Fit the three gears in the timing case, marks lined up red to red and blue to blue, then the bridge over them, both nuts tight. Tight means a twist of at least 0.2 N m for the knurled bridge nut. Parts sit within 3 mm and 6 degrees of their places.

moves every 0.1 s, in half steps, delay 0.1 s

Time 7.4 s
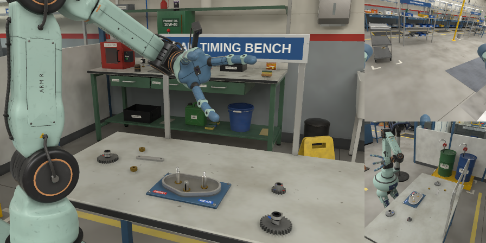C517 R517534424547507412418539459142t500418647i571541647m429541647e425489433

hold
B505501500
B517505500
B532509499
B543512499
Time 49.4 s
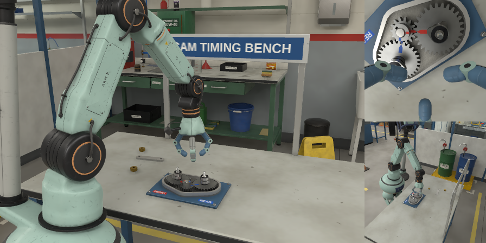C517 R503621535504600498506502600050t500467633i529517633m472516634e458502486

R425496604503512503500
R427502600503510503500
R425506601503510503500
R428512601503510503500
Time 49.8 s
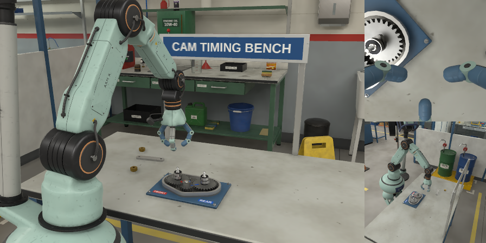C517 R487621558503600498514501599050t500467633i529517633m472516634e455506496

R428516601503510503500
R427522603503510503500
R430530600503510503500
R437540588503510503500
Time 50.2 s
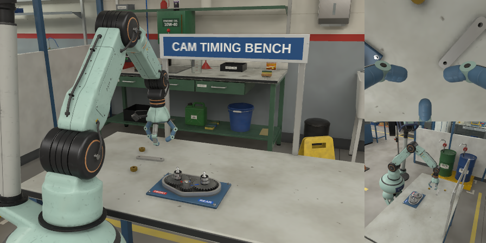C517 R471626580501600499522501597050t500467633i529517633m472516634e451515511

R453546567501510501500
R468546544503510500500
R485536522504506502500
R496522507
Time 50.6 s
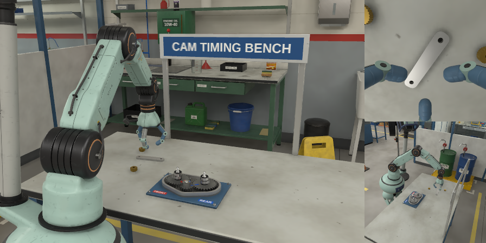C517 R463634591501600499528501596050t500467633i529517633m472516634e448523519

R501510501501502501500
R500504500
R500500500500500500500
hold
R501504499
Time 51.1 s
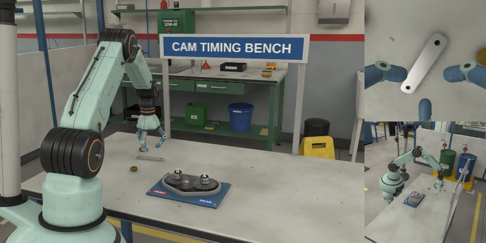C517 R463636591500600500529500596050t500467633i529517633m472516634e449525520

R503514500
R504524502500502500500
R503532503
R503536503500502500500
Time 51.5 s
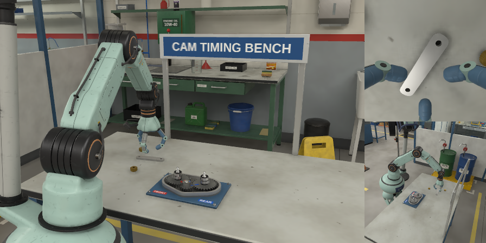C517 R463640591500600500530500595050t500467633i529517633m472516634e449527522

R501536501500502500500
R500530500
R500522500
R500512500
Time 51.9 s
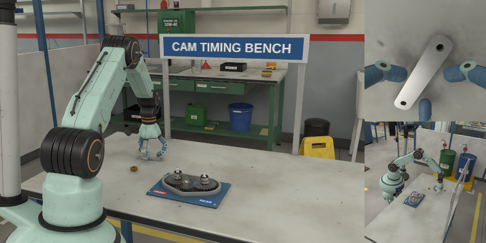C517 R464647592500600500531500595050t500467633i529517633m472516634e450530524

hold
R500502500
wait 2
Rt500512499i489494499m510494499
hold
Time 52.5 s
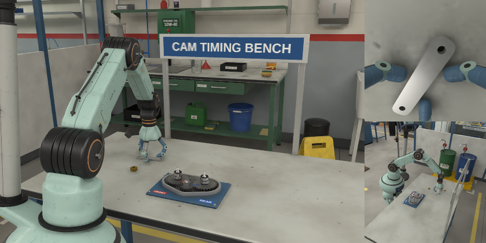C517 R464648592500600500531500595050t500467633i529517633m472516633e450531525

Rm510494499
Rt500499498i496497498m505497498
R500500500t500503496i494494495m507494495
Rt500507494i490491492m511492492
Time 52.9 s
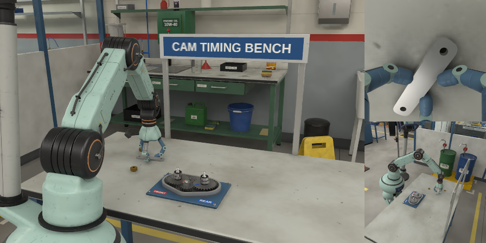C517 R464649592500600500531500595032t500473633i519513633m481512633e450531525

R500494500t500509495i491492494m509492494
R500488500t500511495i492492496m508492495
R500476500i492493495m508493495
R501464499500502500500t500511495
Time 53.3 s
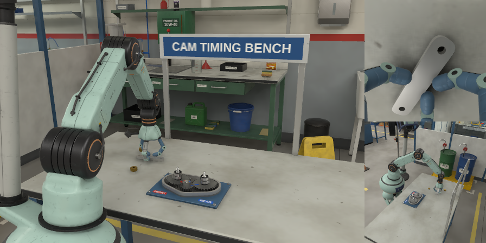C517 R464647592500600500531500595024t500473633i513511630m488511630e450530524

R509446486
R522426465500502500500i496493496m503492496
R537422437500504500500
R553432411
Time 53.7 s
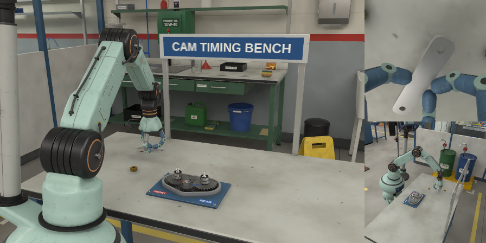C517 R467633586500600501532499595021t500473633i510511629m491511629e451518514

R563448398499504501500
R571460389497506500500
R572474387i498492497m501492497
R574482383499504499500
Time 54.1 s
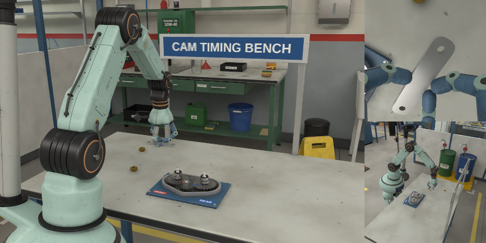C517 R479623567500600501535499594021t500473633i510511629m491511629e453509501

R571492386499506501500
R574500383497506500500
R569510390497504500500i497493496m503493496
R557518407499504499500
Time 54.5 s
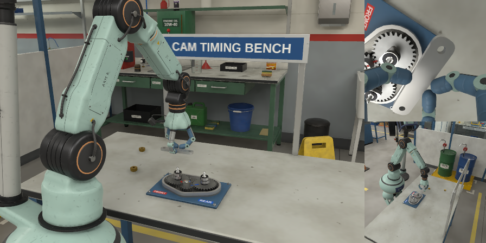C517 R495621541500600501539499592021t500473633i510511629m491511629e456501487

R541524433499504499500
R525526462
R512520483497502500500
hold
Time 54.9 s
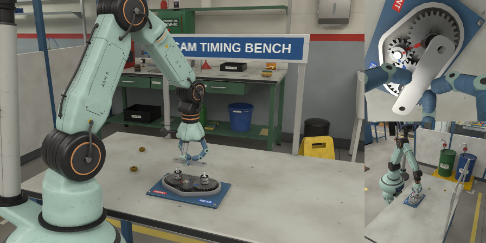C517 R505626525499600501541500591021t500473633i510511629m491511629e461501483

R501502499
hold
hold
R500506503507500496500
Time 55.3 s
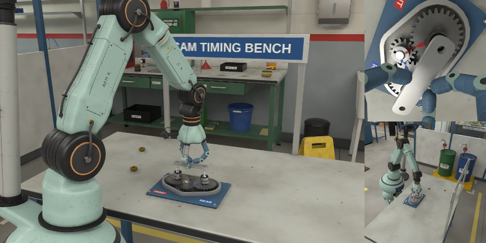C517 R505627525500600500542500591021t500473633i510511629m491511629e461501483

R500510503510500493500
R499510499507500496500
R500510500
R501510499
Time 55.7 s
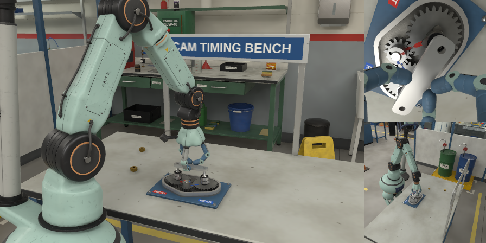C517 R505629525503600505541494591021t500473633i510511629m491511629e461501483

R500508500
R500508500
R500508500
R500510500
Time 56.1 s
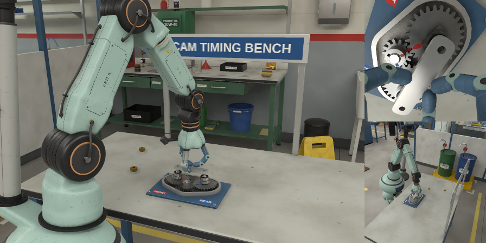C517 R505631525502600505541494591021t500473633i510511629m491511629e462502484

R500512500
R500510500
R500508500
R500506500
